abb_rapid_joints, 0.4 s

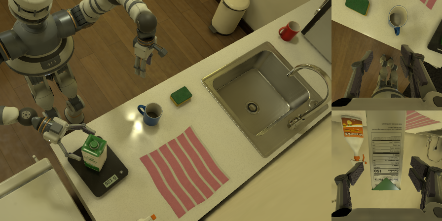R joints 121 49 72 109 -153 -25 81, 560 -90 187, 84 52 -17, -53 85 0, 96. L joints 160 18 32 53 -33 -101 -142, 429 257 281, 13 1 -99, 42 -91 5, 59. Torso joints 443. Camera 912 -219 1284, -25 38 -89, 59 79 18
T_ROB_R: MoveAbsJ [121.0,48.7,71.5,109.3,-153.5,-25.5,81.5], vmax, fine, tool0;
T_ROB_R: g_MoveTo 95.5;
T_ROB_L: MoveAbsJ [159.5,18.3,32.3,53.2,-32.8,-100.5,-142.5], vmax, fine, tool0;
T_ROB_L: g_MoveTo 58.9;
Set_torso [442.6];

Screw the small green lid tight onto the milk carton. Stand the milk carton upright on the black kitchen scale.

T_ROB_R: MoveAbsJ [126.2,62.4,69.2,124.3,-150.9,-27.7,77.7], vmax, fine, tool0;
T_ROB_L: MoveAbsJ [159.6,18.3,32.3,53.2,-32.8,-100.5,-142.4], vmax, fine, tool0;
